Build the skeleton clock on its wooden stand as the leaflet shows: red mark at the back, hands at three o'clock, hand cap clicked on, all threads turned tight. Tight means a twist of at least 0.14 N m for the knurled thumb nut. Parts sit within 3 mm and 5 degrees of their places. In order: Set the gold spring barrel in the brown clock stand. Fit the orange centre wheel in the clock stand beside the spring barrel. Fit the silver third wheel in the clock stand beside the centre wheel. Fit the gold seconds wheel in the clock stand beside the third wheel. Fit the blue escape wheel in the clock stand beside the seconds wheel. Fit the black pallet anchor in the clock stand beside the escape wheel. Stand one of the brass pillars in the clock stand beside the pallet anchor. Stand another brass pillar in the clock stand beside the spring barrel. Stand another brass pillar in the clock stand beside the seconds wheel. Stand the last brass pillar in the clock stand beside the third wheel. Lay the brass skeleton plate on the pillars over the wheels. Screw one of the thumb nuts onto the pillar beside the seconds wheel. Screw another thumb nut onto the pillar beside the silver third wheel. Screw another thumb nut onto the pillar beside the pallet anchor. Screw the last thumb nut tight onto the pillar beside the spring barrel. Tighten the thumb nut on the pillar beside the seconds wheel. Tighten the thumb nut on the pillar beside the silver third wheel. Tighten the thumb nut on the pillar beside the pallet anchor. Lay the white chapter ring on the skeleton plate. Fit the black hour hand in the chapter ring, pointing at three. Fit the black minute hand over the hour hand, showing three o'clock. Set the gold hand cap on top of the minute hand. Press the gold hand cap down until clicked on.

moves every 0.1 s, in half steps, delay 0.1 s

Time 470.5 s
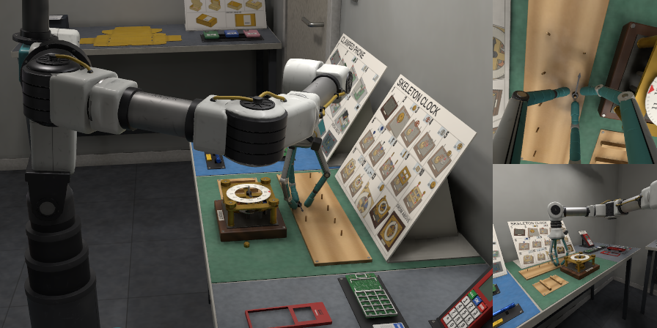C523 R535666593500600500402500519021t500484699i515509700m485509700e508592508

Rt500503500i498498500m503498500
Rt500504501i496497500m504497500
Ri496497500
Rt500505500i495498500m505498500
Rt500503499i497499499m503499499
Rt500507497i493496497m508496497
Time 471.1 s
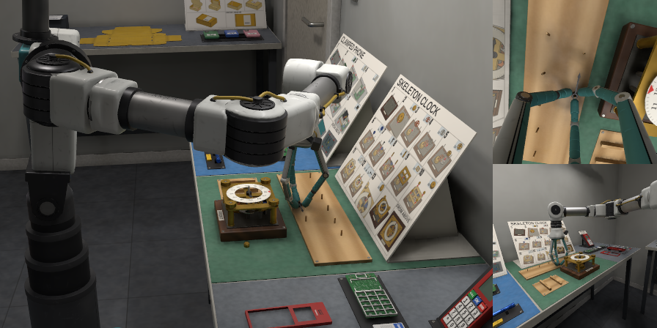C523 R535666593500600500402500519010t500489700i510506700m490506700e508592508

Rt500506498
hold
Ri494496498m507495498
hold
hold
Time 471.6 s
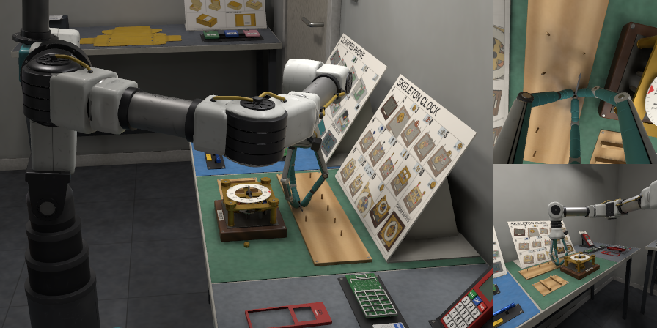C523 R535666593500600500402500519008t500490699i509505699m491505699e508592508

R497490501
R497482501
R497472501
R497464501
R497454501
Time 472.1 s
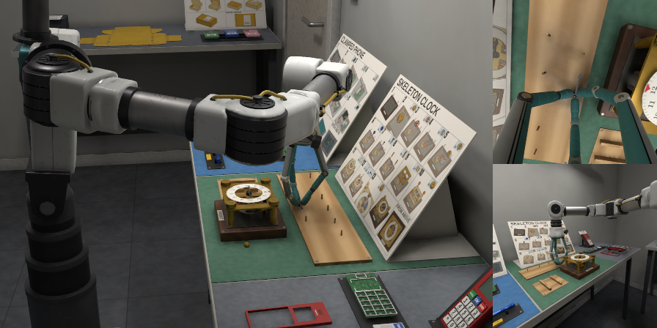C523 R535663593500600500402500519008t500490699i509505699m491505700e508590508

R493446500500494500500
R483436493500474500500
R473430487500448500500
R457436478500422500500
R445444470498406499500
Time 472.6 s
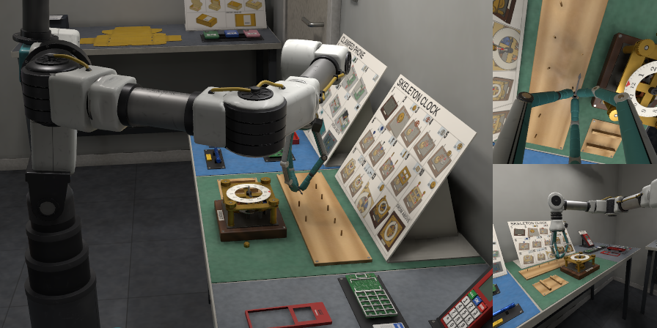C523 R533653591500600501400500503008t500490699i509505699m491505700e508586505

R437456468498396499500
R431468463498392499500
R427476461499390502500
R427482458499390502500e474494449
R426484460499392502500
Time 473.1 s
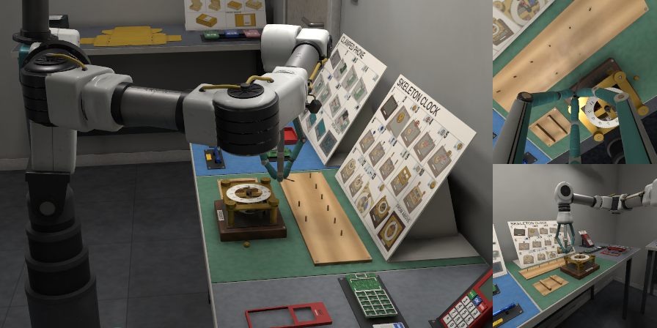C523 R521646585501600500421501439008t500490699i509505699m491505700e504584497

R427486461499394502500
R432490464499404502500
R444494469500418500500
R460498480500446500500
hold
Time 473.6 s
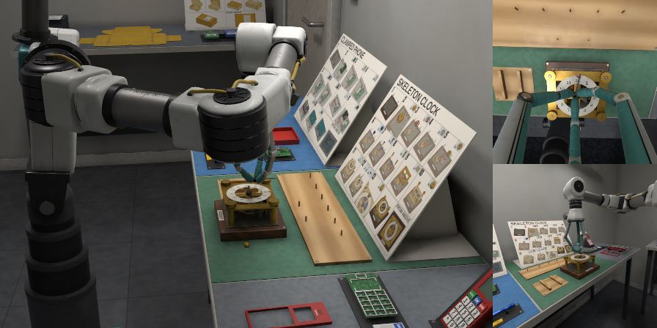C523 R508644577500600500474500403008t500490699i509505699m491505700e500583489

R489498498499488502500
hold
hold
hold
hold
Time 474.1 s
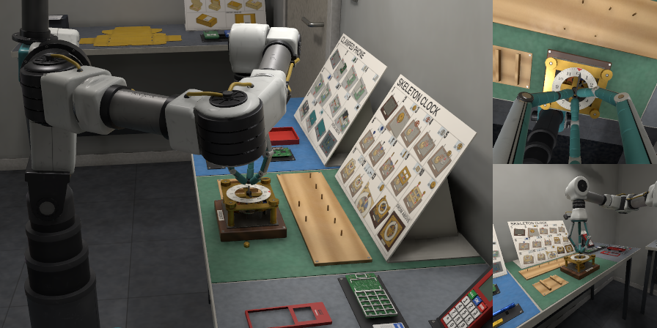C523 R506644576500600500482500402008t500490699i509505699m491505700e500583489

R496500502
R495502504498498499500
R495504504
R498504503i494497498m507495496
R499504502
R499504502
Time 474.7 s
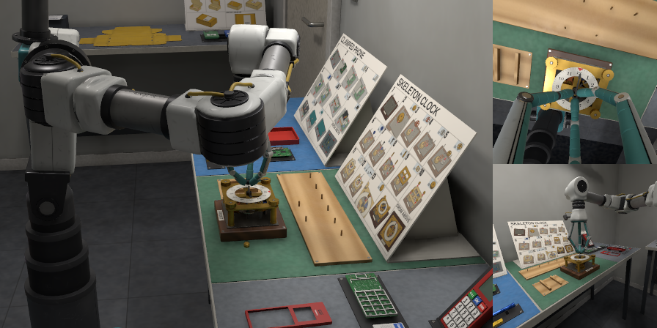C523 R506645576500600499483499401008t500490699i509505699m491505699e500584490

R497504501501500498500
R497504501
R497504501
R498506503
R498508503
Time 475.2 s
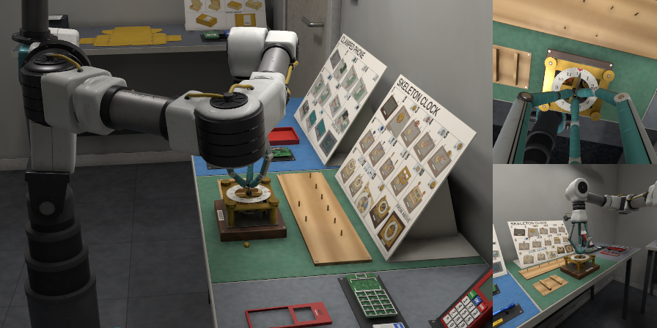C523 R506646576501600500483500401008t500490699i509505699m491505699e500584489

R496510502
R497510501
R497510501
R497508501
hold
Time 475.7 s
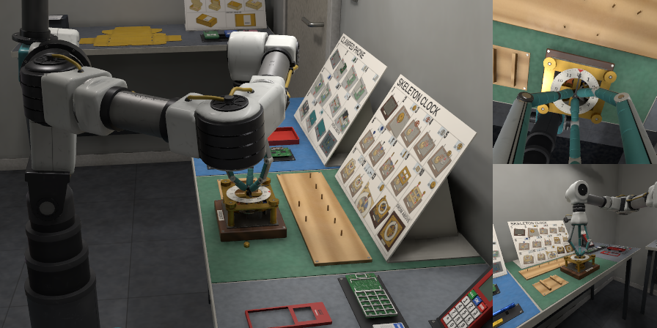C523 R506648576501600500483500401008t500490699i509506699m492505699e500585489

R498502503m506495498
hold
hold
hold
R497498501t500504498i496497498m505496498
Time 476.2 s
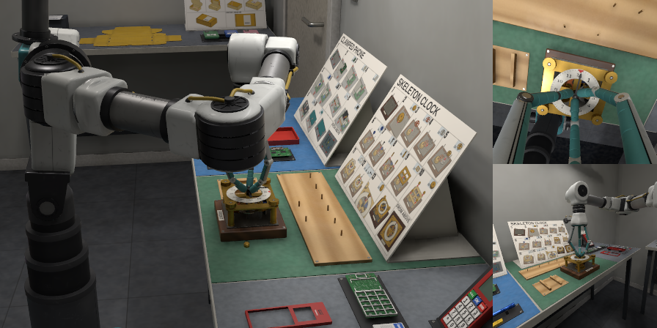C523 R506649577501600500483500401008t500490699i509506699m491505699e500586489

Rt500501500i499499500m502499500
Rt500499500i501500500m499500500
Rt500499500i501501500m499501500
Rt500498500i501501500m498501500
Rt500498500i502502500m498501500
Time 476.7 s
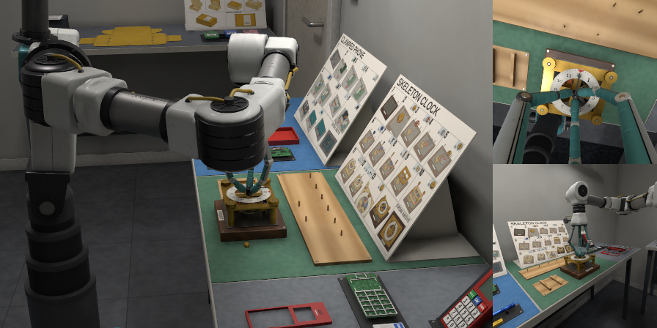C523 R506649576501600500483500401011t500488699i511506699m490506699e500586489

Rt500495500i504502500m496502500
Ri503502500
Ri502501500
hold
R497494501
R498474496
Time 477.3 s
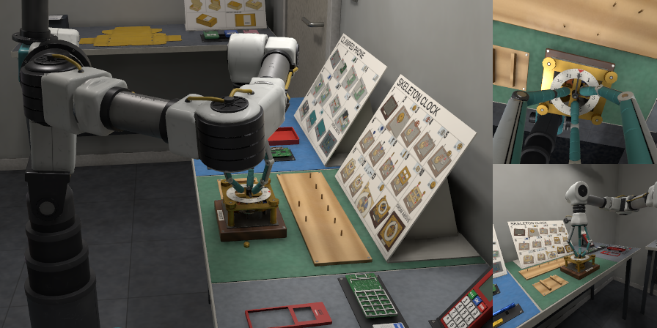C523 R506649576501600500483500401020t500483699i514509699m486508699e499586489

R498456482500504500500
R496458449500524500500
R495476415500548500500e437486414
R495510388500568500500
R494540380500576500500
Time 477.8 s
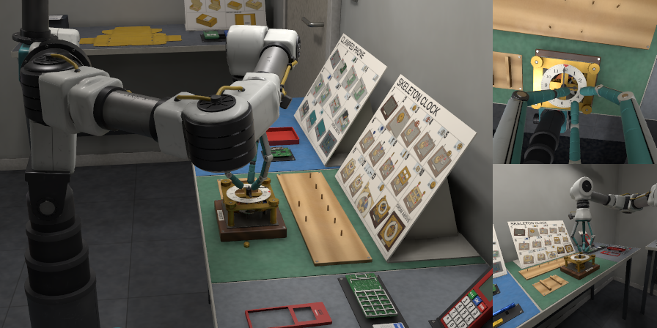C523 R506644566501600500465500406020t500483699i514509699m486508699e492583479

R495570393499578502500
R496588413499574502500
R497590443499558502500
R496580466498540499500
R496554485
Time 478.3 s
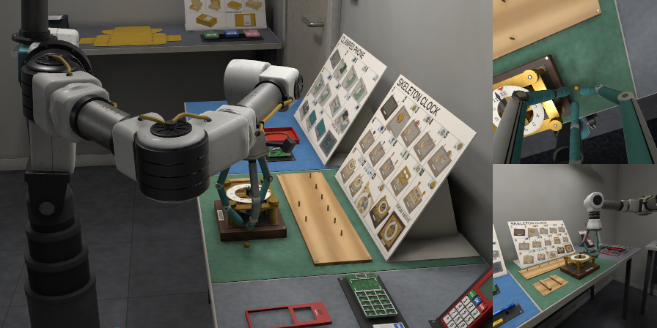C523 R506659549500600500428500431020t500483699i514509699m486508699e479588466

hold
hold
hold
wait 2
R498500503
R498504506
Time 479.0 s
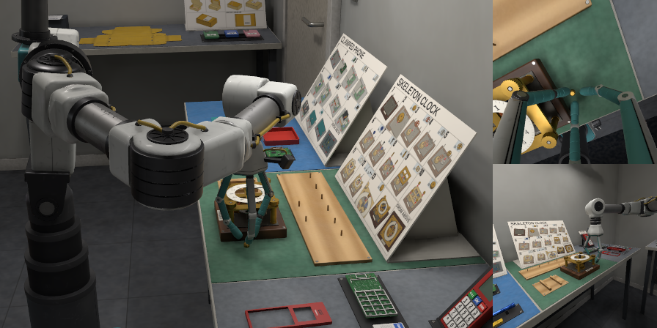C523 R506663549500600500425500434020t500483699i514509699m486508699e478590465

R497508508502500501500
R499510509
R497512508
R498512506
R497514505
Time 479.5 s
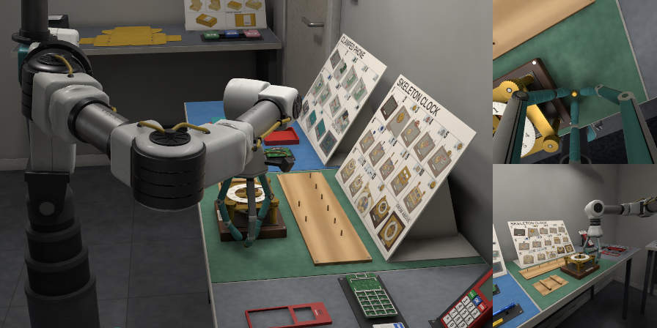C523 R506665550500600500425500434020t500483699i514509699m486508699e479591466

R498514503
R498512503
R498508503
R496506502
hold
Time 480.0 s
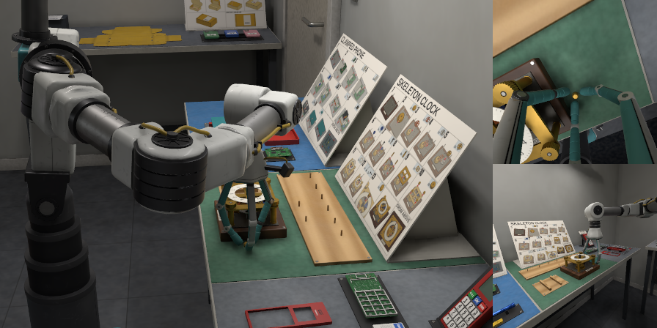C523 R506668550500600500425500434020t500483699i514509699m486508699e479592466

R497502501
R499498502
Rm499501500
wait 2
Rt500499500
hold
Rt500504500i497498500m503498500
Rm504498500
Rt500505500i496498500m504498500
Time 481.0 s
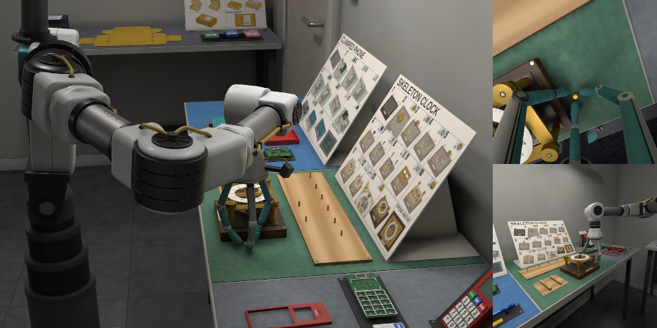C523 R506668550500600500425500434016t500486699i512507699m487507699e479592466

Rt500505500i496498500m504498500
Ri497498500m504498500
Rt500502499i497498499m503498499
R497498501t500504498i494496497m506496497
hold
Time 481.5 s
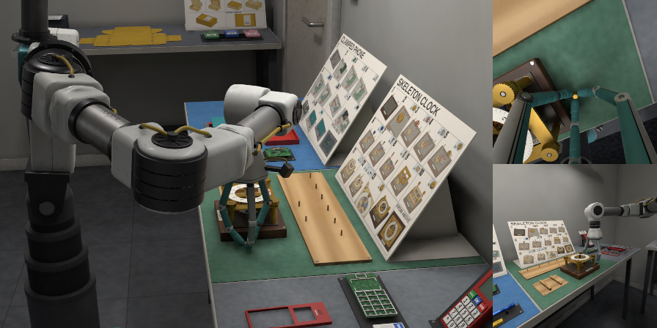C523 R506668550500600500425500434009t500490699i510506699m490506699e479592466

Rt500505499i493496498m507496498
hold
hold
hold
R498480503
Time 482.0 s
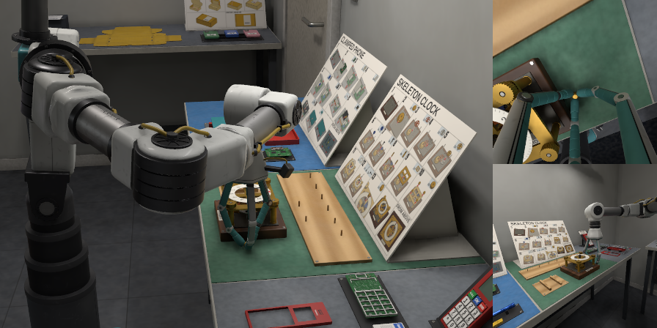C523 R506668550500600500425500434008t500490699i509505699m491505699e479592466

R498460503
R498426503500494500500
R498398511500488500500
R501384542500480500500
R500388579498474499500
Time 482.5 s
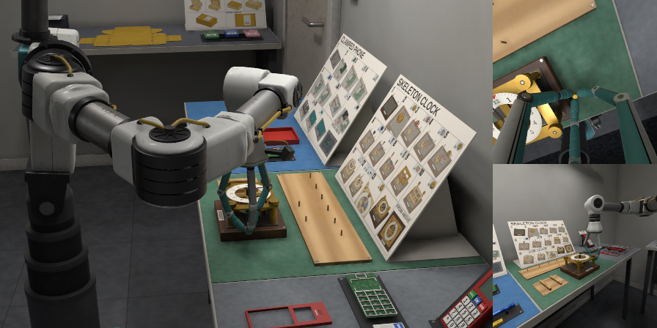C523 R506655552500600501428500430008t500490699i509505699m491505699e480588467

R502414615498472499500e593472594
R501444631498472499500e598478609
R502472619498476499500
R500488597500482500500
R499496562
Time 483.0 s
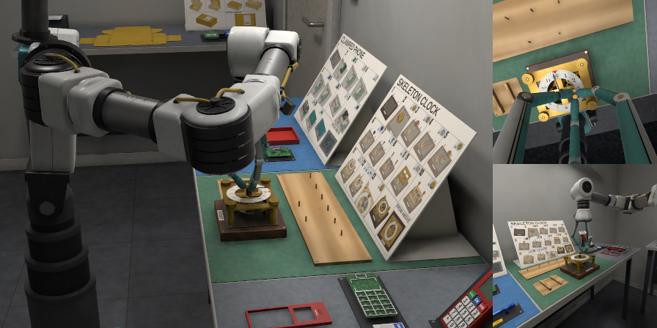C523 R507644573500600500441500419008t500490699i509505699m491505699e498584486

hold
hold
hold
hold
hold
R497500501
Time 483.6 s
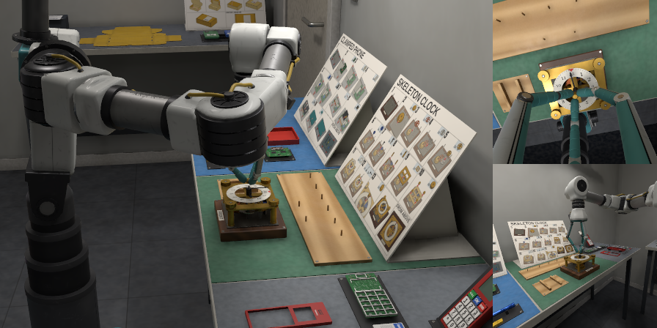C523 R507644577500600500443500418008t500490699i509505699m491505699e500584490

R497502501
R497504501
R497506501
hold
R497504501
R496504502
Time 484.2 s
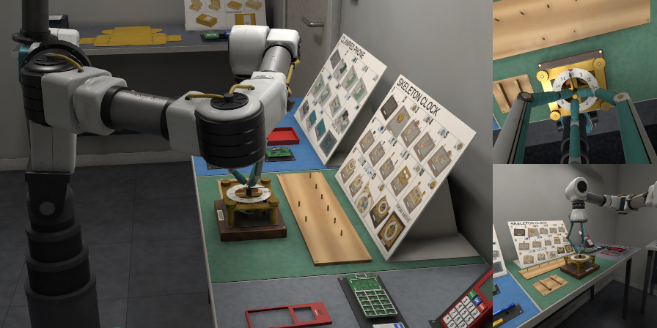C523 R507645577500600500443500418008t500490699i509505699m491505699e500585489

hold
R498504503
hold
R499504502
Ri493497497
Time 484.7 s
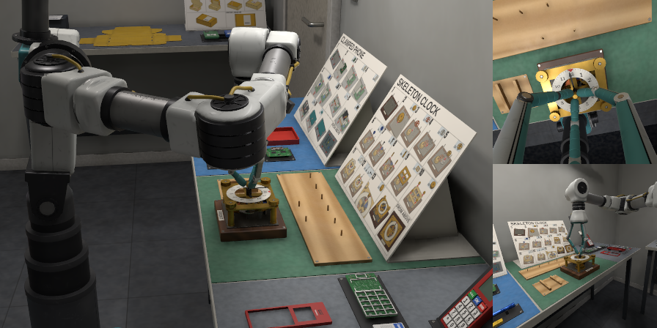C523 R507646577500600500443500418008t500490699i509505699m491505699e500585489

R497502501
hold
hold
hold
Rt500503499i495498499m505497498
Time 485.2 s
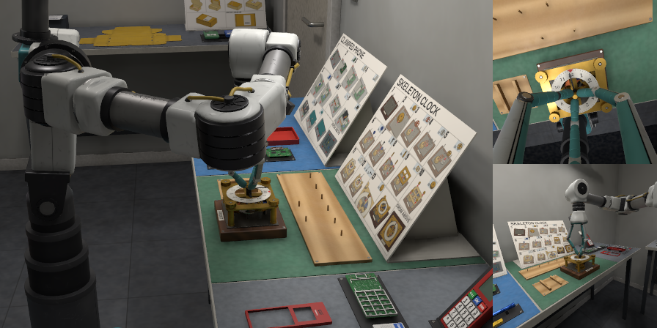C523 R507647577500600500443500418008t500490699i509505699m491505699e500585489

Rt500501500i498499500m502499500
Rt500499500i501500500m499500500
Rt500499500i501501500m499501500
Rt500498500i502501500m498501500
Rt500497500i502501500m498501500
Rt500498500m498501500
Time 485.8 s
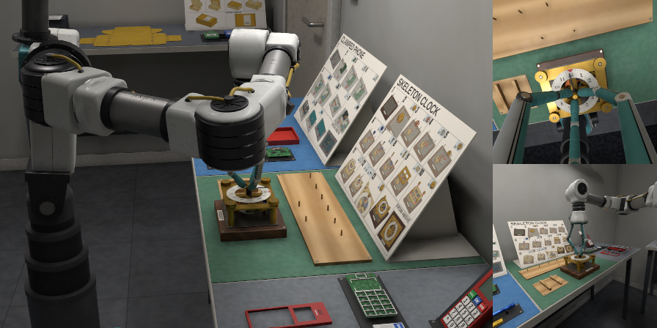C523 R507647577500600500443500418014t500487700i512507699m488507700e500585489

Rt500498500
R498496503
R498490503
R497484501498498499500
R497480501
R497478501
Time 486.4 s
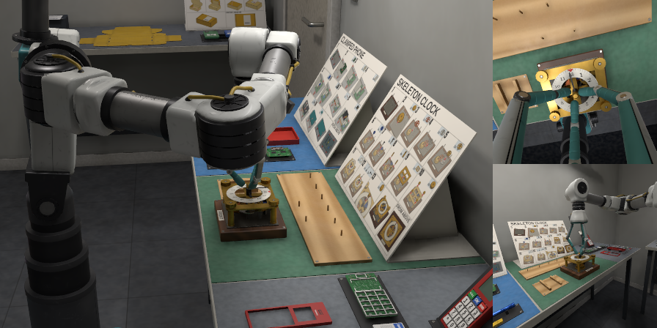C523 R507645576500600500443500418016t500486700i512507699m487507700e500585489

hold
hold
hold
hold
Rt500503500i498499500m503499500
R497496501499500502500t500505500i496498500m505498500
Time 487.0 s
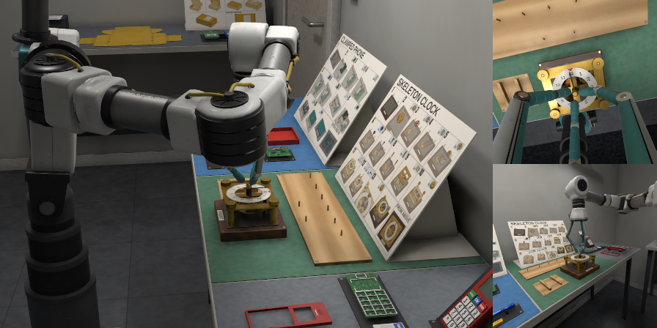C523 R507643576500600500444500417015t500486700i512507699m488507700e500584490

R497496501501500503500t500505500m505497500
Rt500505500i496498500m505497500
Rt500505500i496498500m505497500
Rt500505500i496498500m505497500
R499504502t500505500i496497500
